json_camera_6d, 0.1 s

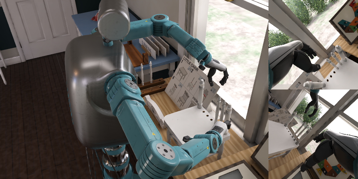R 353 201 1132, 33 52 79, 54 -79 29, 96, tips 15 -12 123, 21 106 124, 4 106 125. L 396 -32 1306, 11 82 56, -98 18 -7, 33, tips 15 -23 125, 24 -71 126, 6 -70 125. Base. Camera 1216, -7 -80 -59
{"right": {"position": [0.353, 0.201, 1.132], "rotation": [-0.773, -0.330, 0.542, 0.542, -0.788, 0.292], "gripper": 0.096, "thumb": [0.015, -0.012, 0.123], "index": [0.021, 0.106, 0.124], "middle": [0.004, 0.106, 0.125]}, "left": {"position": [0.396, -0.032, 1.306], "rotation": [0.159, 0.546, -0.823, -0.981, 0.179, -0.072], "gripper": 0.033, "thumb": [0.015, -0.023, 0.125], "index": [0.024, -0.071, 0.126], "middle": [0.006, -0.070, 0.125]}, "base": [0.000, 0.000, 0.000]}

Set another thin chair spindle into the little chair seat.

{"right": {"position": [0.353, 0.200, 1.133], "rotation": [-0.773, -0.330, 0.542, 0.542, -0.788, 0.293], "gripper": 0.096, "thumb": [0.015, -0.012, 0.123], "index": [0.021, 0.106, 0.124], "middle": [0.004, 0.106, 0.125]}, "left": {"position": [0.370, -0.069, 1.346], "rotation": [0.231, 0.538, -0.811, -0.956, 0.279, -0.088], "gripper": 0.033, "thumb": [0.015, -0.022, 0.125], "index": [0.024, -0.071, 0.126], "middle": [0.006, -0.070, 0.125]}, "base": [0.000, 0.000, 0.000]}
